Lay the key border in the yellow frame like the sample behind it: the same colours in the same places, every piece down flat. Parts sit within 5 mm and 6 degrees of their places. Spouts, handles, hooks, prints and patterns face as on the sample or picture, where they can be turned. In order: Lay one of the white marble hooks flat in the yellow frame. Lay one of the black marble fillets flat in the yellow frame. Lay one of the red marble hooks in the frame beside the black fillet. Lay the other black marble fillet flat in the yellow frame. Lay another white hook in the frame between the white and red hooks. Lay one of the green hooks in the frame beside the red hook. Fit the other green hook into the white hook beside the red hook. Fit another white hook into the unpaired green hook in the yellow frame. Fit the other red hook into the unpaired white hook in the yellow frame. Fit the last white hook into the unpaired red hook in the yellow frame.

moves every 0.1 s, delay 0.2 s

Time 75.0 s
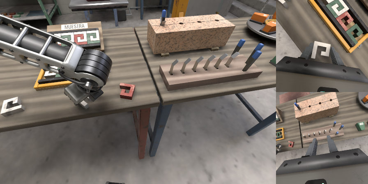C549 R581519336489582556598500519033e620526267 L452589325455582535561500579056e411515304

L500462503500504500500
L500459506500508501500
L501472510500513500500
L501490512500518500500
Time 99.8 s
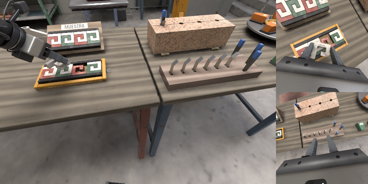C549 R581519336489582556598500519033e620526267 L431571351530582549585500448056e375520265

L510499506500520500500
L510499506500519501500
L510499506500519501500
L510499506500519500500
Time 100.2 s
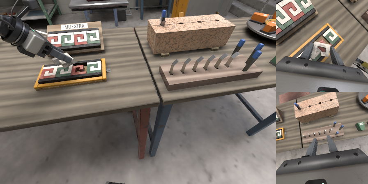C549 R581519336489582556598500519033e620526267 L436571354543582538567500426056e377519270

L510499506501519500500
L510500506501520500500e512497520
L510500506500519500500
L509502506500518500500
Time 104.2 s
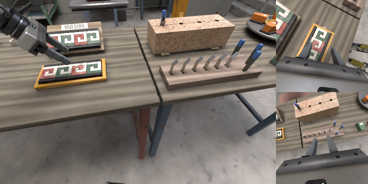C549 R581519336489582556598500519033e620526267 L438567348552582526544500410075e376520269

L498496495499497500500
L499499498
hold
hold
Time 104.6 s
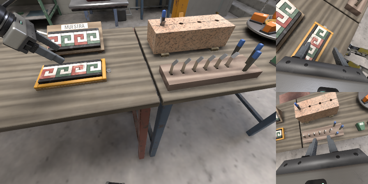C549 R581519336489582556598500519033e620526267 L436563345549582529551500414075e375520265

hold
hold
hold
hold
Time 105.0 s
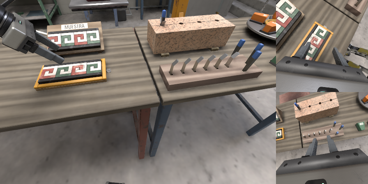C549 R581519336489582556598500519033e620526267 L436563345549582529551500414075e375520265

hold
hold
hold
hold
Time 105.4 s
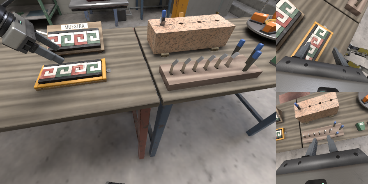C549 R581519336489582556598500519033e620526267 L436563345549582529551500414075e375520265

done
